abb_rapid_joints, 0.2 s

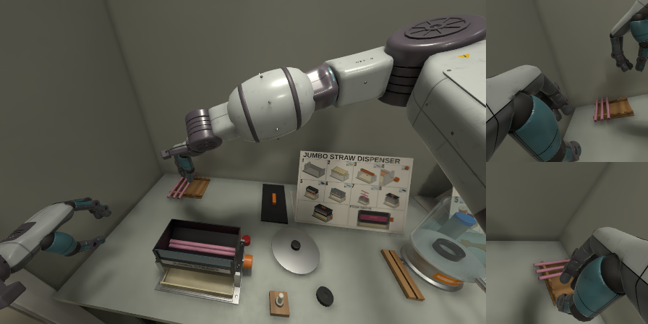R joints 144 30 -117 112 61 -49 76, 741 44 230, 9 6 -99, 92 37 11, 18, tips 21 39 153, 30 77 154, 6 77 155. L joints 30 24 17 143 40 -74 16, 598 273 208, 49 -30 -82, -86 1 -51, 46, tips 21 -24 153, 30 -91 155, 6 -91 154. Torso joints 415. Base. Camera 229 -25 588, 81 -23 -54, -27 -96 0
T_ROB_R: MoveAbsJ [143.6,30.3,-116.9,112.1,60.6,-48.6,76.4], vmax, fine, tool0;
T_ROB_R: g_MoveTo 18.1;
T_ROB_R: Set_thumb [21.1,38.7,153.1];
T_ROB_R: Set_index [30.4,77.1,154.5];
T_ROB_R: Set_middle [5.8,77.4,154.6];
T_ROB_L: MoveAbsJ [29.9,24.1,17.2,142.9,40.2,-74.4,16.2], vmax, fine, tool0;
T_ROB_L: g_MoveTo 46.4;
T_ROB_L: Set_thumb [21.4,-24.4,152.8];
T_ROB_L: Set_index [29.9,-91.2,154.6];
T_ROB_L: Set_middle [6.1,-91.3,154.3];
Set_torso [415.1];
Set_base [0.0,0.0,0.0];

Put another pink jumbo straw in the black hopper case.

T_ROB_R: MoveAbsJ [141.8,29.1,-119.6,101.1,72.7,-32.7,53.9], vmax, fine, tool0;
T_ROB_R: g_MoveTo 18.2;
T_ROB_R: Set_thumb [21.3,38.6,153.0];
T_ROB_R: Set_index [30.4,77.4,154.5];
T_ROB_R: Set_middle [5.8,77.6,154.6];
T_ROB_L: MoveAbsJ [29.8,24.1,17.3,142.9,40.4,-74.3,16.2], vmax, fine, tool0;
T_ROB_L: g_MoveTo 46.8;
T_ROB_L: Set_thumb [21.4,-24.2,152.8];
T_ROB_L: Set_index [29.9,-91.3,154.6];
T_ROB_L: Set_middle [6.2,-91.3,154.2];
Set_base [-0.1,0.0,0.0];
